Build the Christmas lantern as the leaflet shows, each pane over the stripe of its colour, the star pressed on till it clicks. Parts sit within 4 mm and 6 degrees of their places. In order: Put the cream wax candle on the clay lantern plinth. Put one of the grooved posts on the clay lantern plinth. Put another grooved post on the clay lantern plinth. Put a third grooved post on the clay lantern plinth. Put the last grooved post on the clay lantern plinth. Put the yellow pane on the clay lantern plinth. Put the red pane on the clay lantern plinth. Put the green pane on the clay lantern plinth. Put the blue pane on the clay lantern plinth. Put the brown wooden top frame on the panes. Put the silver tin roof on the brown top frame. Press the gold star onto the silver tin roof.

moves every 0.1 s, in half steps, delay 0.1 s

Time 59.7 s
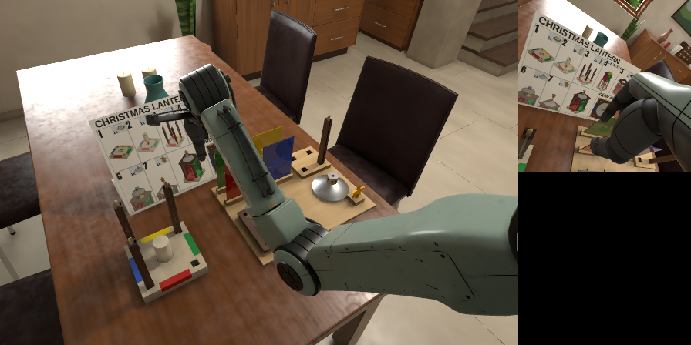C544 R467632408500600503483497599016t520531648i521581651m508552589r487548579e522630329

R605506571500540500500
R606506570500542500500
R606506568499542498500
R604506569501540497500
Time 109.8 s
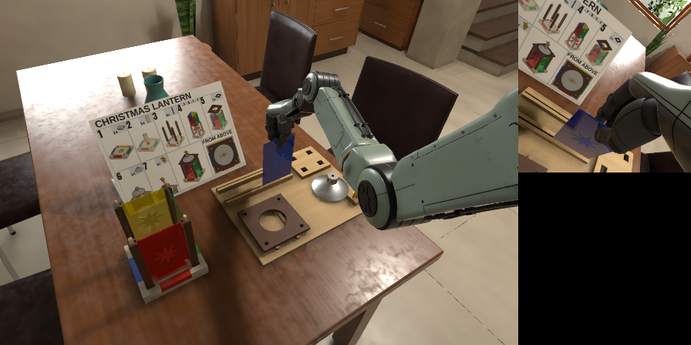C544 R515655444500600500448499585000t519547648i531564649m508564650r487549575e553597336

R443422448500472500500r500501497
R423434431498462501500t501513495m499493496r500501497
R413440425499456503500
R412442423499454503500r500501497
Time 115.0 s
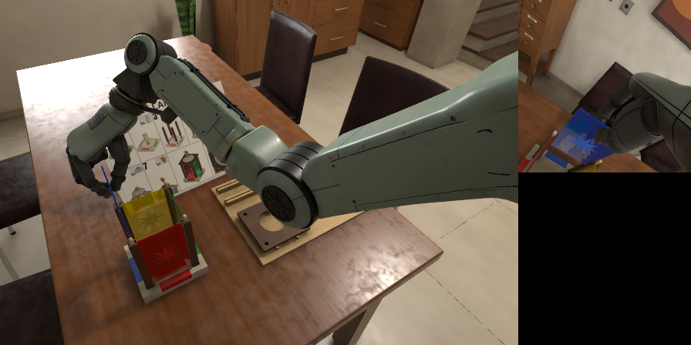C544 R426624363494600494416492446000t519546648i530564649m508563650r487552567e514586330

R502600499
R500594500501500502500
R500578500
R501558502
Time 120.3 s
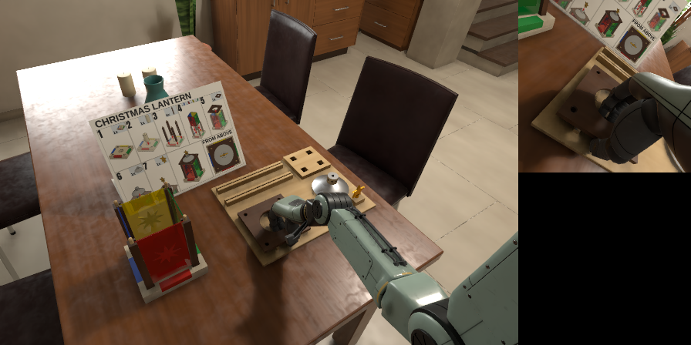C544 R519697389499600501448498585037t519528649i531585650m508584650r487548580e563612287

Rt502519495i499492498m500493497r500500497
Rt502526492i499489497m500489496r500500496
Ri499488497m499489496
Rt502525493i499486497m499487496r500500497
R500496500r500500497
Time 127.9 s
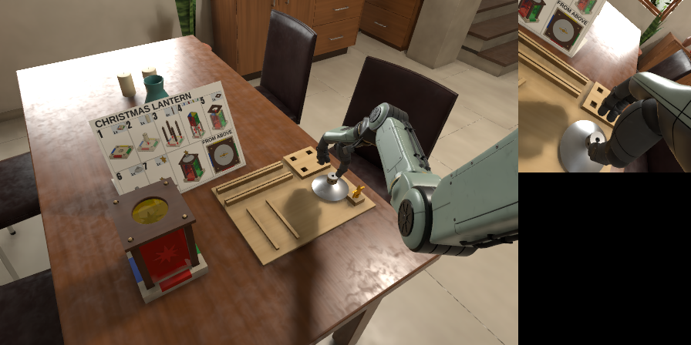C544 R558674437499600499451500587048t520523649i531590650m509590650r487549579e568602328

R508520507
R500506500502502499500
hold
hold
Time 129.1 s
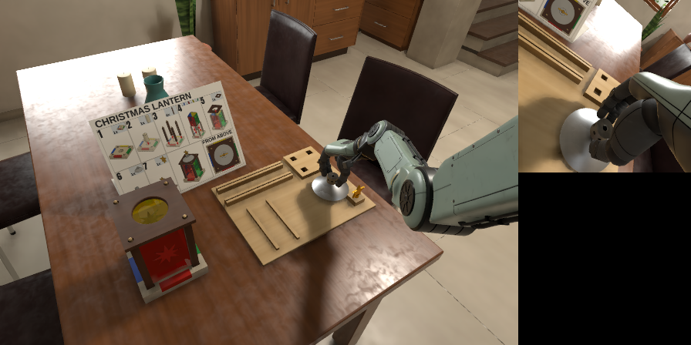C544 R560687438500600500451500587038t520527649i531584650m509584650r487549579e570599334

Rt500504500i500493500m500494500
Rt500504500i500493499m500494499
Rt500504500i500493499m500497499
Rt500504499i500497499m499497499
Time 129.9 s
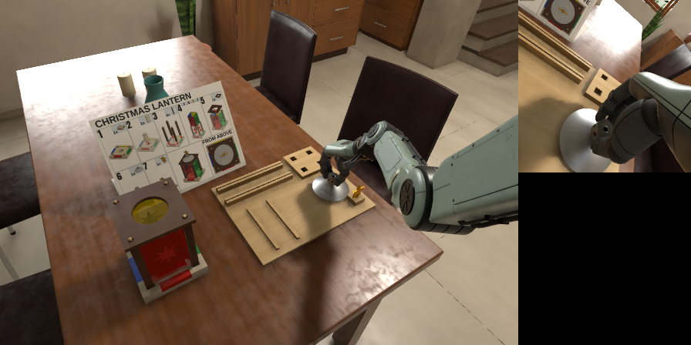C544 R559687438500600500451500587025t520532648i531575650m508578650r487549576e570599335

R499490498m500490496r500500497
R498476496r500500497
R491464496r500501497
R470450484t501519495r500501497
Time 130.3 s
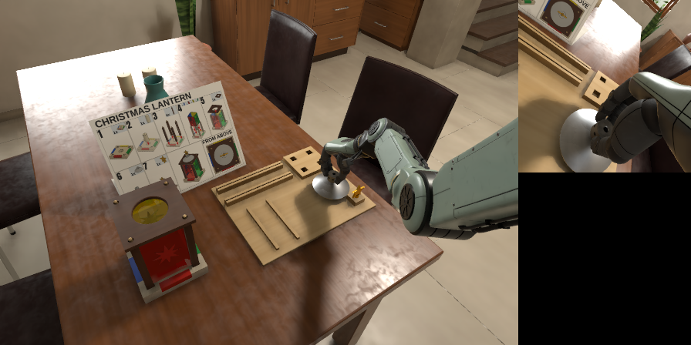C544 R559684438500600500452500587025t520532648i531574650m508578650r487549572e569599333

R448442472
R428442460r500501497
R411444451
R401446445
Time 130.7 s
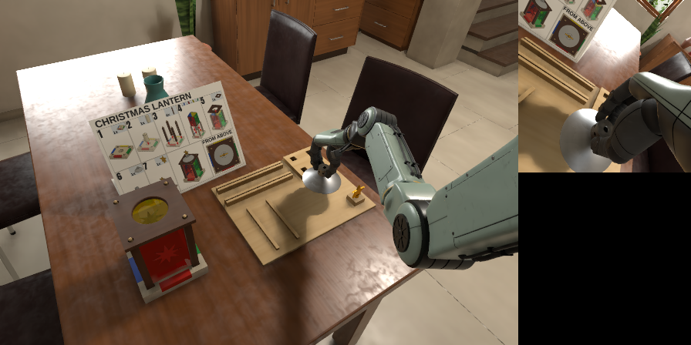C544 R546671431500600500452500588025t519532648i531574650m508578650r487550569e565604323

R398446444r499501499
R396446445
R396446445
R396444445
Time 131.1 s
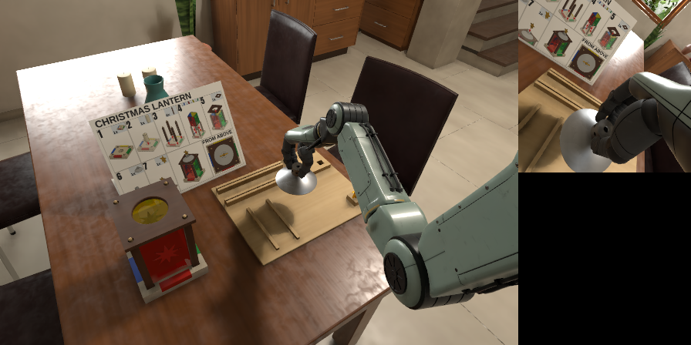C544 R524659419500600501452500588025t519532648i531574650m508578650r486551567e560608311

R398444444
R398444444
R398446444497498504500
R396446445
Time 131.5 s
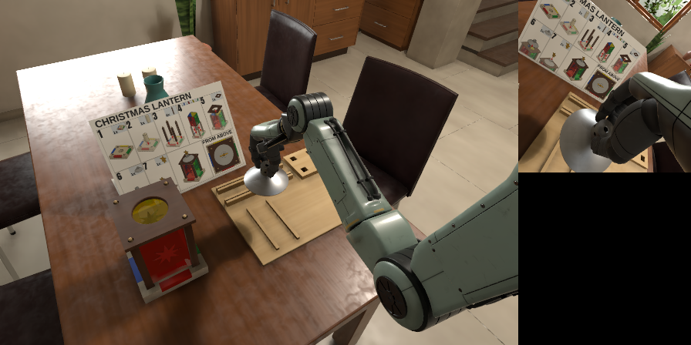C544 R502647406500600501452499588025t519532648i531574650m508578650r486551567e555609305

R396446445
R398444444
R399444445
R399444445
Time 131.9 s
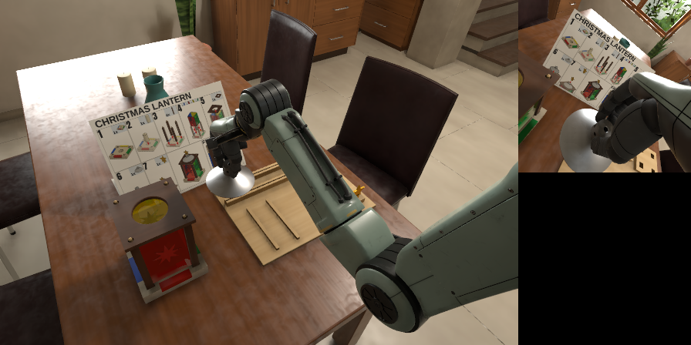C544 R479635393499600500451499587025t519532648i531574650m508578650r486551567e549609305

R399444445
R398446444
R398448444498500501500
R402460446
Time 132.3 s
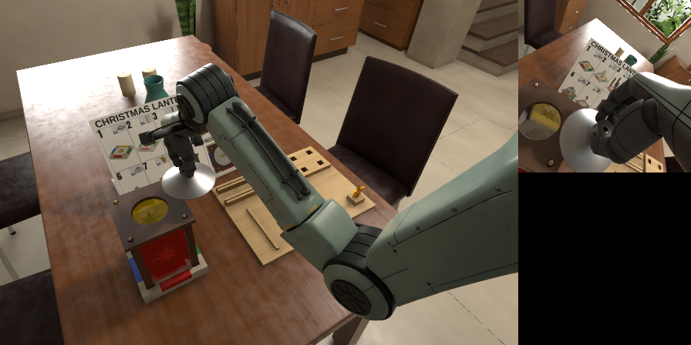C544 R457623381499600500451500587025t519532648i531574650m508578650r486551567e537606308

R411480451
R431508461499500503500
R460536478
R485546492
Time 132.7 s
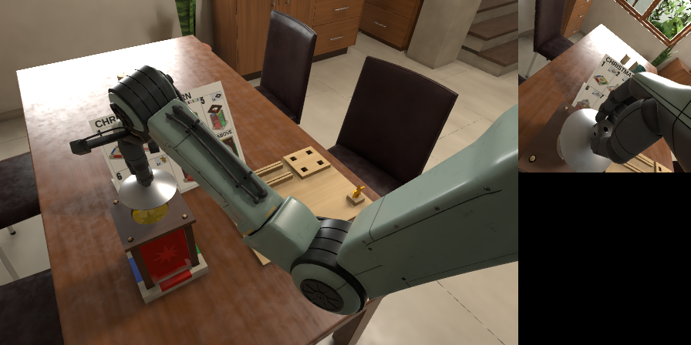C544 R439621371498600500452500588025t519532648i531574650m508578650r486551567e526602308

R499538498
R503522501
R502510499
R500502500
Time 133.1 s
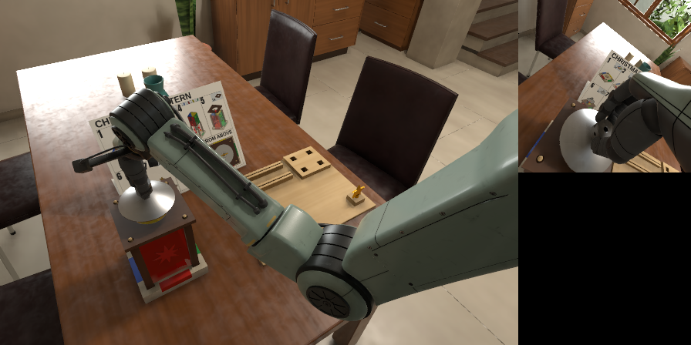C544 R438628370498600499452500588025t519532648i531574650m508578650r486551567e527603306

hold
hold
hold
R498500501499498498500
R496502502497498495500
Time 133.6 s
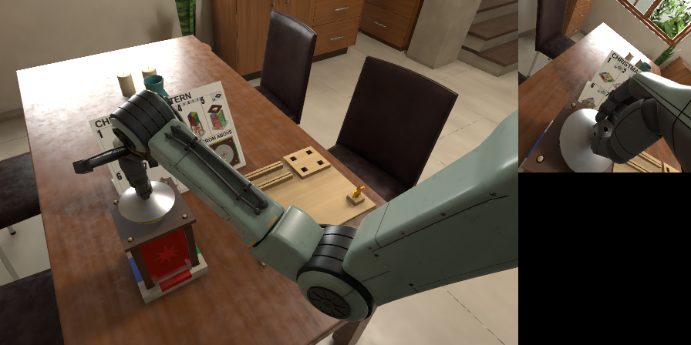C544 R438628370498600499451500587025t519532648i531574650m508578650r486551567e527603306

R497510504
R500518500
R502520499
R502520499
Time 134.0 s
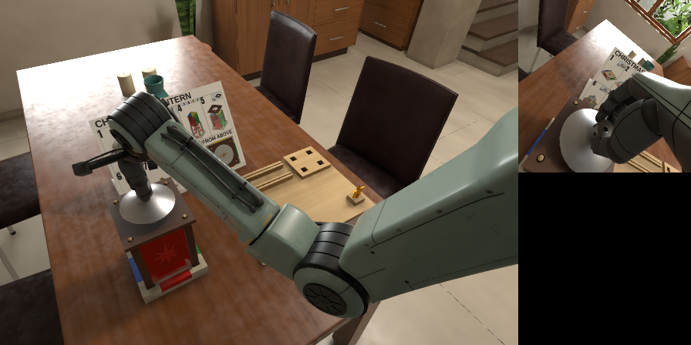C544 R438631371500600498451502587025t519532648i531574650m508578650r486551567e526602307

R502522499
R500522500
R500514500
hold
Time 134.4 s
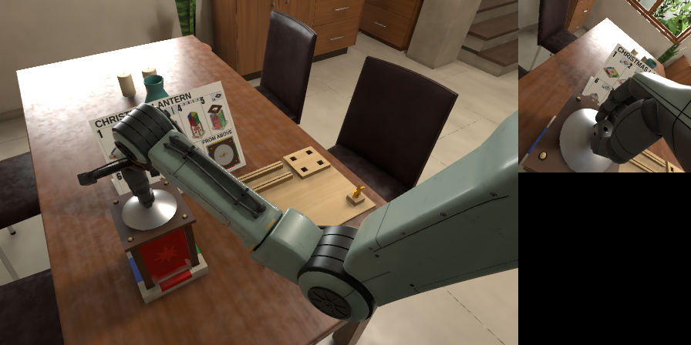C544 R438636371500600498451502587025t519532648i531574650m508578650r486551567e528603306

hold
Rt502515497i499493499m500493498
R500498500t500505499i500498499m500498499
Rt500499500i500500499m500501500
Ri500501500
R500496500
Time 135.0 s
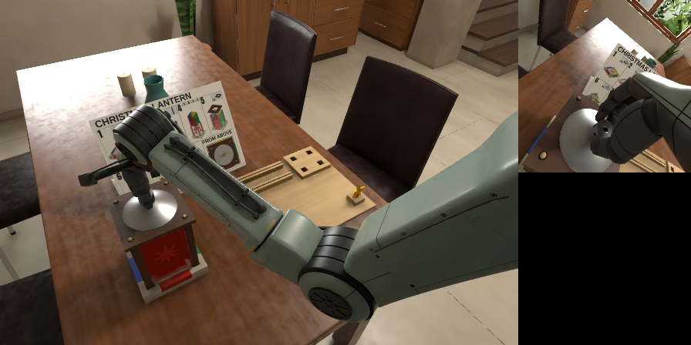C544 R438636371500600498451502587028t519530649i531575650m508579650r486551567e528603306

R500490500t500499500i500501500m500501500
R500476500t500497500i499503500m500503500
R503466501t500494500i500509500m500508500r500499503
R514466506t500493500i500511500m500508500r500499506
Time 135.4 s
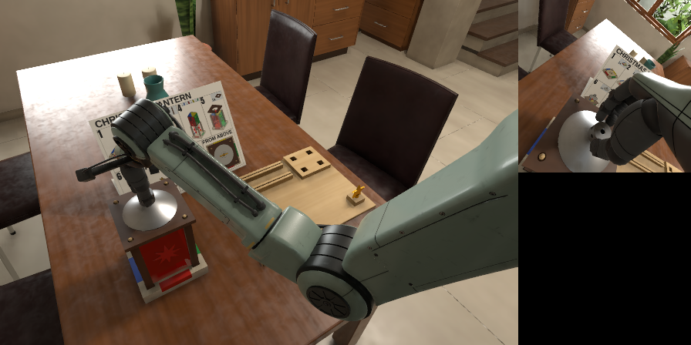C544 R438632371500600498451501587033t519528649i530578650m508581650r486551568e527603306

R533476513t500504500i500498500m500497500r501497512
R563498522t500508500i500495500m500495500r501498509
R589522534t500507500m500495500
R606534541t500505500i500497500m500496500
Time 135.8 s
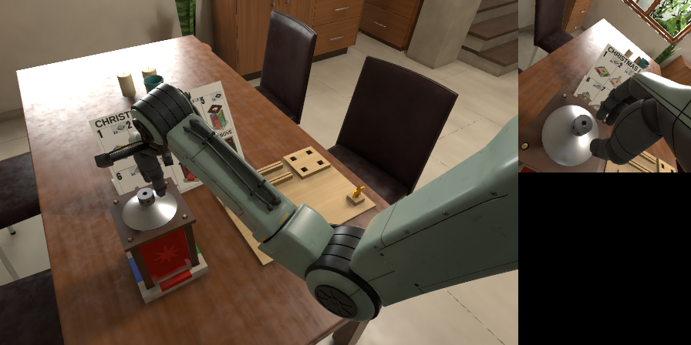C544 R448630375500600498451501587031t519530649i531580650m508582650r487548579e531604307

R614538544500498500500t500503499m500498499
R614538544t501508498i499495499m500495498r500500498
R614538544t500501500i500499500m500499500r500500501
R612538545t500503500i500498499m500498500r500500499
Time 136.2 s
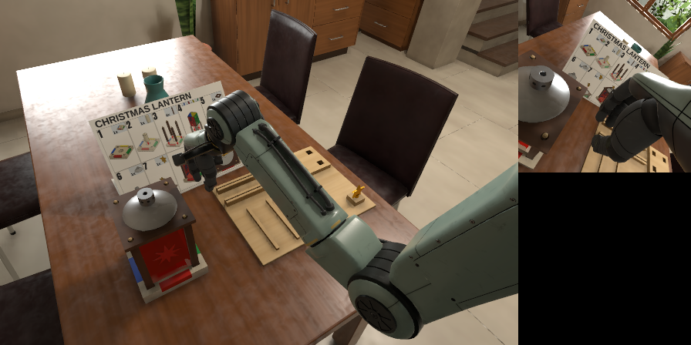C544 R473638385500600498450501587021t520537647i530576650m508577649r487548579e546609303

R614540544502500499500t499497501i501502500m500501501r500500501
R614538544t500499501
R614538544
R612538545
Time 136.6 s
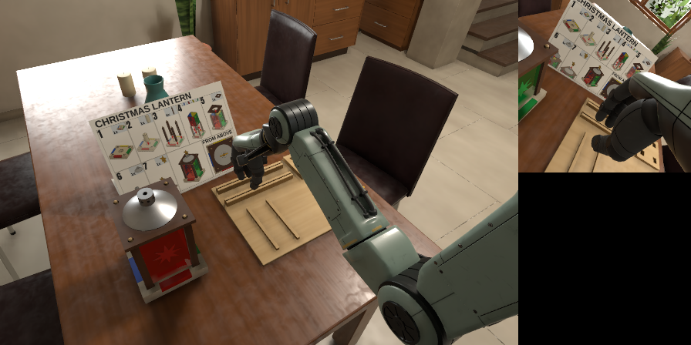C544 R498646395499600499450501586023t519535649i531577650m508578650r487548580e556611299

R613538542501498497500
R613538542
R612538545
R612536545502500499500
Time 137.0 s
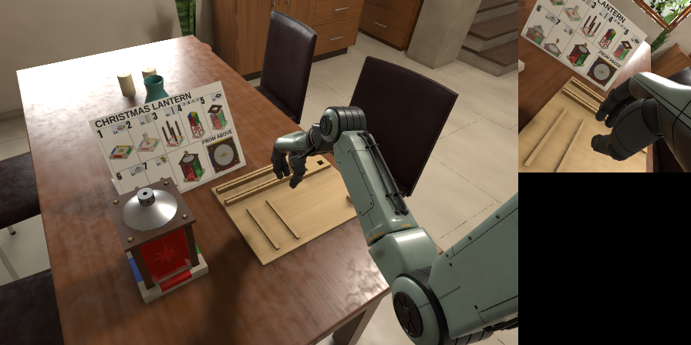C544 R523655404500600499449501586023t520535649i531578650m508578650r487548580e560611298

R614536544
R614538544
R612538545
R612538545502500499500
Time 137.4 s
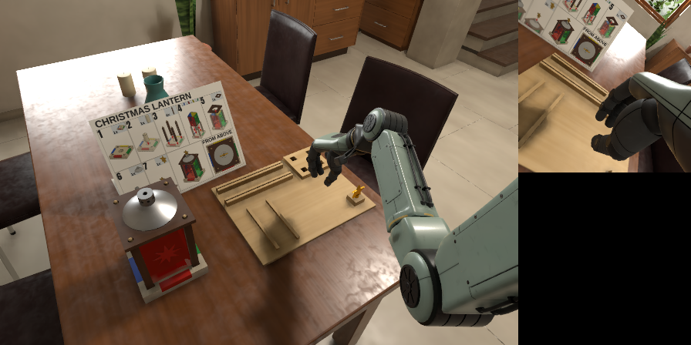C544 R548663414499600499448501586023t520535649i531578650m508578650r487548580e564610305

R612536545
R605536539501498497500
R593536534
R564534524
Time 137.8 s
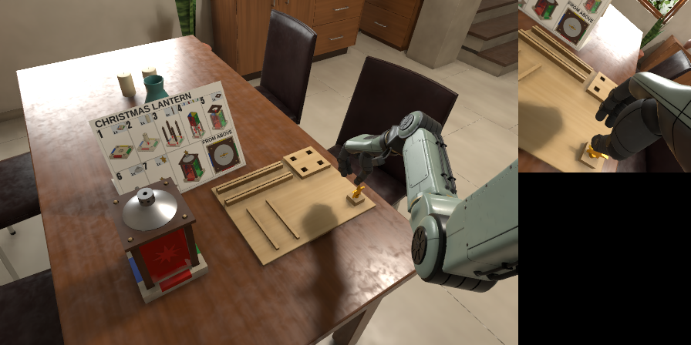C544 R571672424499600499447500585023t520535649i531578650m508578650r487548580e571606317

R530532512
R508520503
R500506500
hold
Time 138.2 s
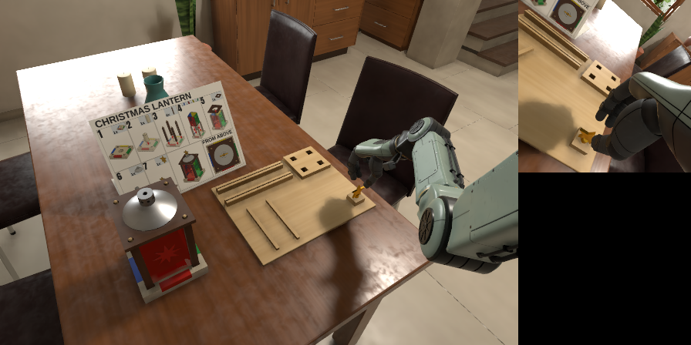C544 R578677427500600499447500585023t520535649i531578650m508578650r487548580e575604323

hold
R500514500500502500500
R500530500
R499538498500502500500
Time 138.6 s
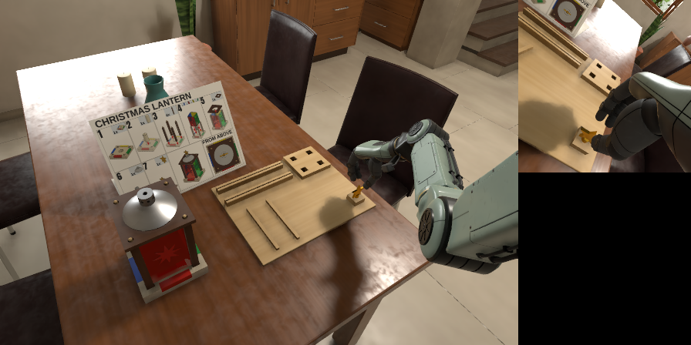C544 R578680426500600499448501585023t520535649i531578650m508578650r487548580e575604323

R499538498t500503499i500499500m500498500
R499534498502502499500t500506499i500496500m500495500
R500524500t500505500
R500512500i500496500m500495500
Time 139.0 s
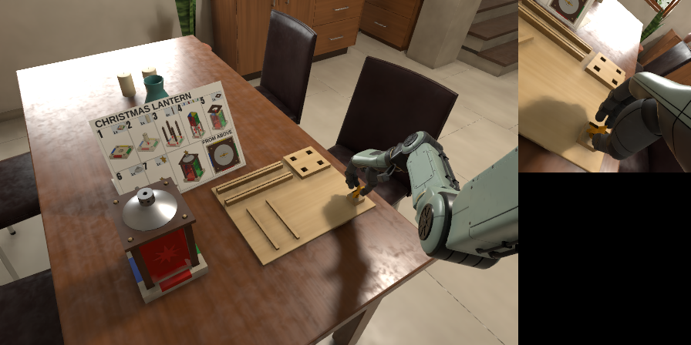C544 R578687426500600500449500586017t520539648i531575650m508575650r487548580e575603324

Rt500503500i500496500m500495500
R500500500t500504500i500496500m500495500
Rt500504500i500496500m500495500
Rt500504500i500496500m500495500
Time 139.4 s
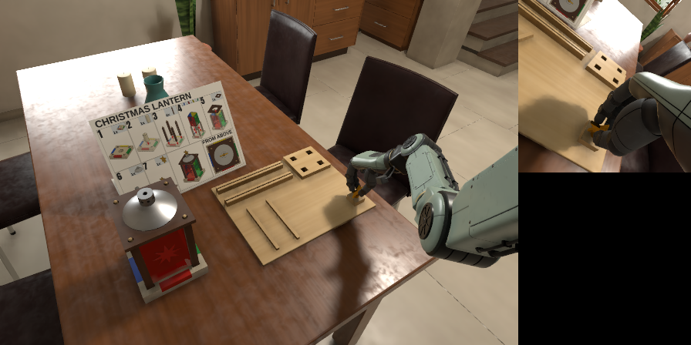C544 R578688426500600500449500586007t520543649i531570650m508568650r487548580e575603325

Rt499504500i500496500m500495500
Rt499500500m500500499
Rt500507498i499498499m499497498r500500499
Rt501515495i498495498m499494497r500500496
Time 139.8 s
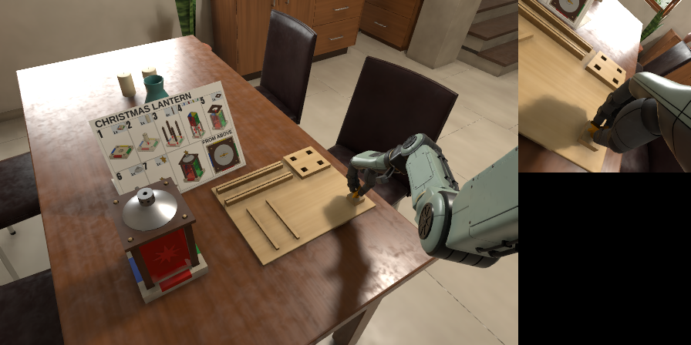C544 R578688426500600500449500586004t520544649i531567650m508566650r487548580e575603325

R500498500t502520493i498493497m499490496
R500492500t502518493i498492497r500500496
R500476500t502518493i498491497m499490495r500500497
R496460497r500500497
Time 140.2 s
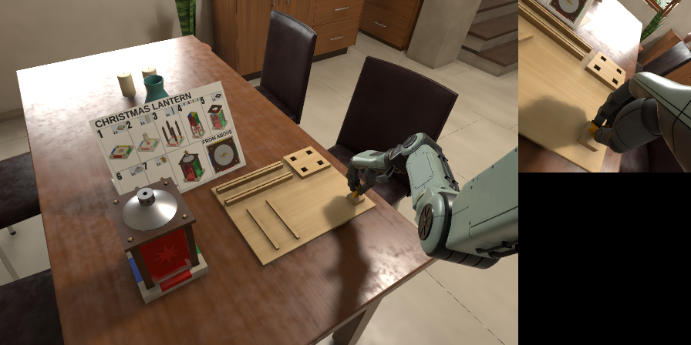C544 R578688426500600500449500586001t520546648i530567650m508565650r487548575e575603324

R477444489r500501497
R453432481
R426434472r500501497
R401442462
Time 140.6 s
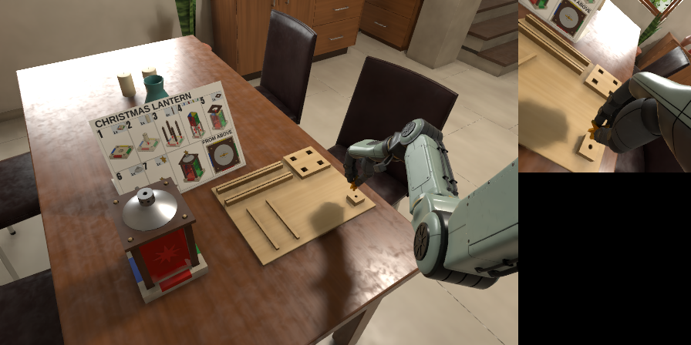C544 R571674424501600501449500586001t519546648i530567650m507565650r487549571e572606318

R389448457r500501497
R388450455499498503500
R388452455
R389452457r499501499
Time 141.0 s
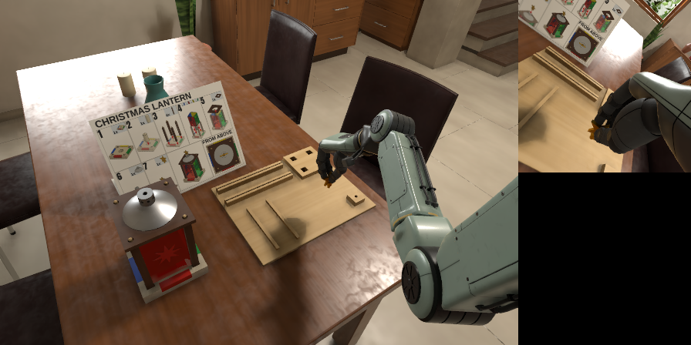C544 R550664415501600501449500586001t519546648i530567650m507565650r487550568e565610306

R387450458501500502500
R387450458
R388452455
R389450457
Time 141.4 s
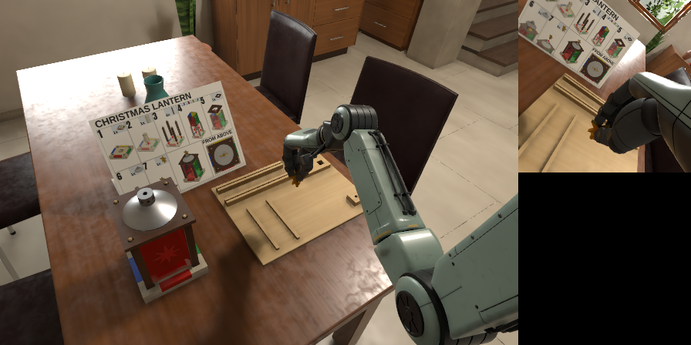C544 R522651404500600502449499586001t520547648i530567650m507565650r486551567e561611298

R389450457
R389450457
R389450457499498503500
R389450457
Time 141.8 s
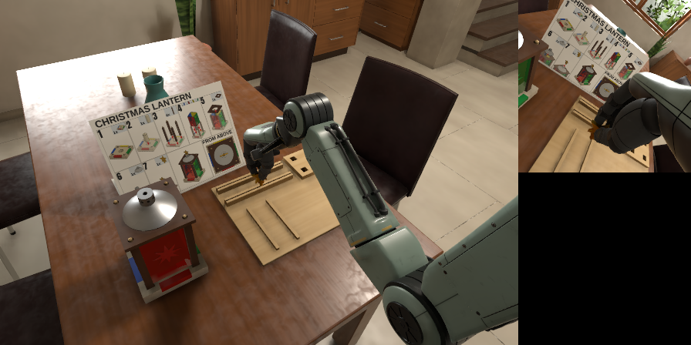C544 R498640394500600502449499586001t520547648i530567650m507565650r486551567e557611298

R389450457501500502500
R389450457
R392450458
R392450458
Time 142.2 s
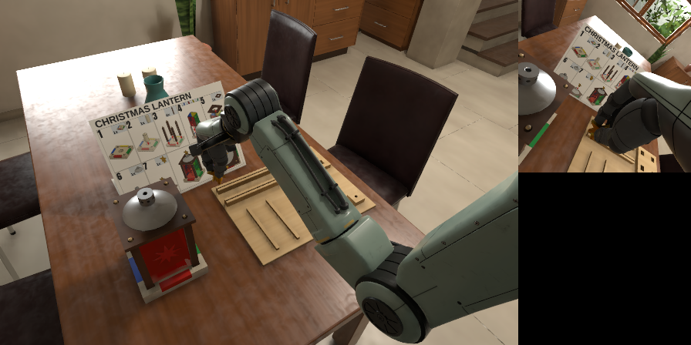C544 R474629385500600503449498586001t520547648i530567650m507565650r486551567e548609302

R389450457499498503500
R391450456
R404456461t501517494m500491496
R420466469
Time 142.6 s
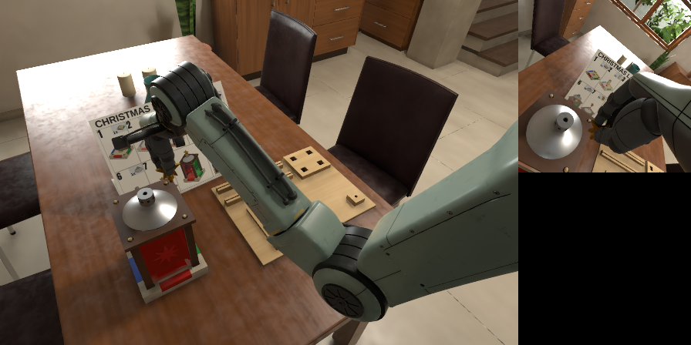C544 R450618375499600502449497586001t519547648i530567650m507565650r486551567e533605307

R445486479
R469506487
R488518495
R499524498
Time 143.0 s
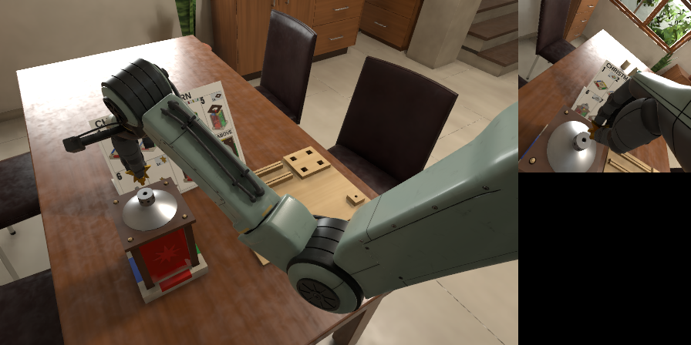C544 R439617371499600502449498586001t519546648i530567650m508565650r486551567e524601308

R503520501
R501508502
hold
R500500500
hold
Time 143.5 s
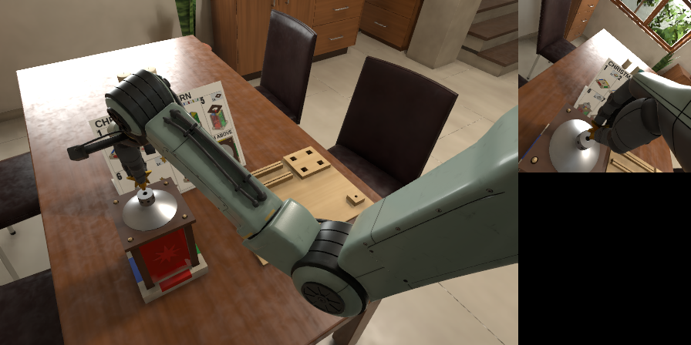C544 R439620371498600502449497586001t519546648i530567650m508565650r486551567e526602307

hold
R502500499504494500500
R501504497505490502500
R501510497503492501500
R500516500
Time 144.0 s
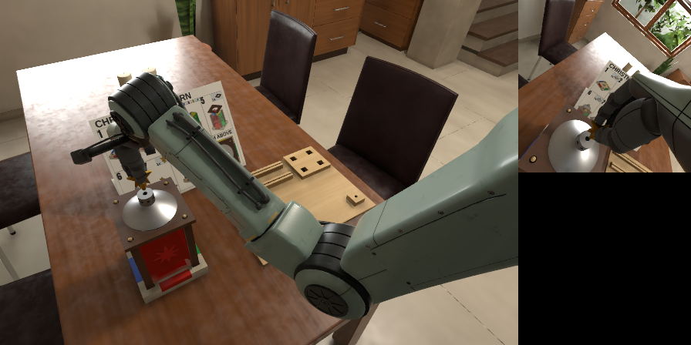C544 R439620371498600504445495584001t519546648i530567650m508565650r486551567e527603306

R500520500
R500520500
R500512500501500502500
hold
